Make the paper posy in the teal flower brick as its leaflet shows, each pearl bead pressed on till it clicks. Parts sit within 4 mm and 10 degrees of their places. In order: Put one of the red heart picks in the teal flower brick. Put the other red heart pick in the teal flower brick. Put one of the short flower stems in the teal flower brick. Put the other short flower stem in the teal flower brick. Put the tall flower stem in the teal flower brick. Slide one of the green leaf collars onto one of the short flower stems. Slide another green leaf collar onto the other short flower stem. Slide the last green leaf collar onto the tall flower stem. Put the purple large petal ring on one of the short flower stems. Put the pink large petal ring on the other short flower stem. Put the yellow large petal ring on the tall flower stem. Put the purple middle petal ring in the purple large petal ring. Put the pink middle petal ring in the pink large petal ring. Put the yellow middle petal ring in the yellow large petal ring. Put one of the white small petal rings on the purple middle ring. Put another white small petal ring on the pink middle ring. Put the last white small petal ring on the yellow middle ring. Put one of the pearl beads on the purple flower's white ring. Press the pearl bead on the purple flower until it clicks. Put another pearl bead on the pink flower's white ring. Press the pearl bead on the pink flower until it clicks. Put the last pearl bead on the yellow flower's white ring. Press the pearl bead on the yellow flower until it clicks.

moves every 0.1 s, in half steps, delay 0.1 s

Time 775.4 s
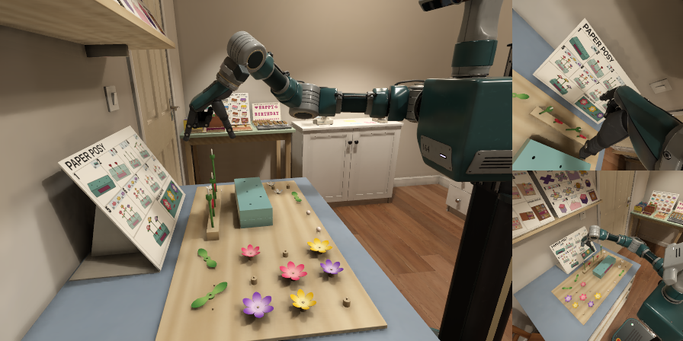C519 R467533426498598520400500490072t515488623i515606624m506544575r490540566l479539560e539519479

hold
hold
hold
hold
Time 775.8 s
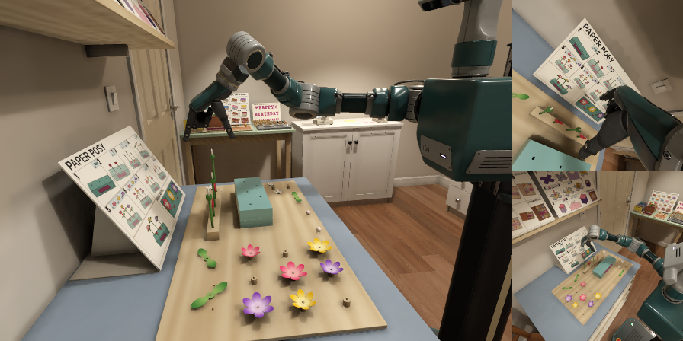C519 R467534425498598521400500490072t515488623i515606624m506544575r490540566l479539560e538519479

R501510510t500505501i500496501
R498524522t500510502i500490502
R495540539t500512501i500489501
R493554550t500513500i500487500
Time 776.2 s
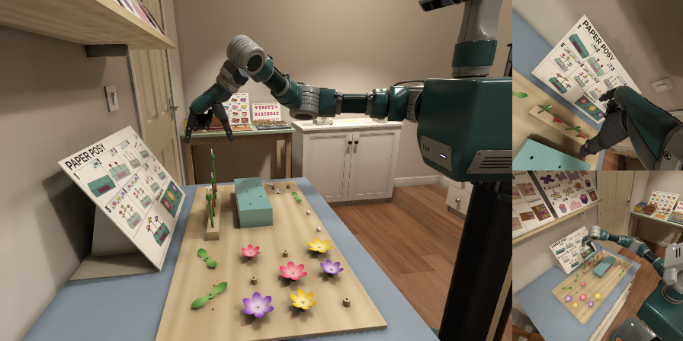C519 R466537428498598520400500490061t515495625i515598626m506544575r490540566l479539560e540523483

R493570561t500510500i500489500
R493580566t500511500i500488500
R492584563t500512500i500488500
R493584559t500511500i500488500
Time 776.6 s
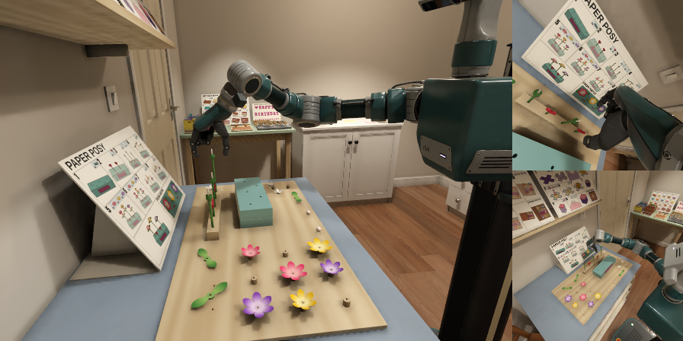C519 R465550440498598520400500490041t515508625i515584626m506544575r490540566l479539560e543530491

R494578548t500509500i500488500e524534533
R496568537t500509500i500488500
R498552522t500509500i500495500
R500540512t500510500i500494500
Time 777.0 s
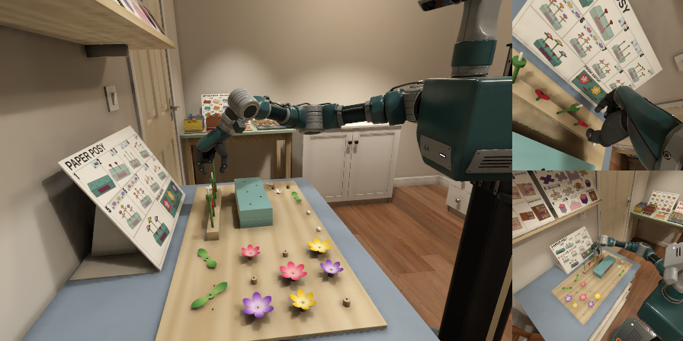C519 R463568451498598520400500490019t515522625i516567626m506544574r490540566l479539560e549539499

R501518505t500503499i500495499m500500499l500500499
R502506501t500501500i500498500m500499500l501500500
Rt500501500i500498500m500499500
Rt500506499i500495499m500500499r500501498l500500499
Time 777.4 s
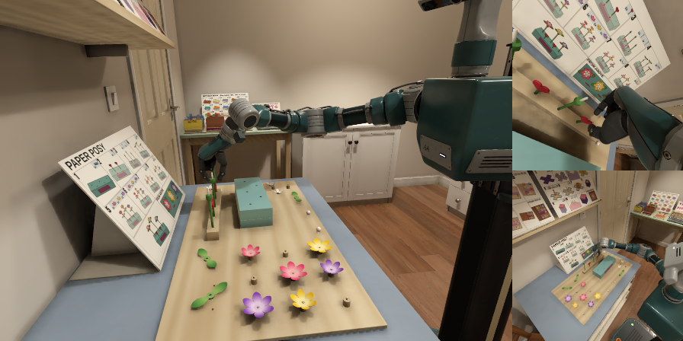C519 R463572453498598520400500490011t515527624i516564625m506543574r490540566l479539560e550541499

Rt500501500i500499500m500501500r500501500l499500500
Rt500501500i500502500l500500501
R501496498m500500501r500500501l500500501
Ri499501500
